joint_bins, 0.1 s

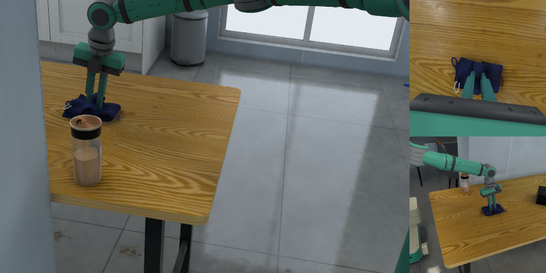R joints -46 79 -105 43 -91 63 -89, 392 737 756, 6 15 -99, 0 -99 -15, 17. Camera -910 261 1430, 87 11 -48, 16 -98 8

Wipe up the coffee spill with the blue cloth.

127 127 130 118 131 128 118 19
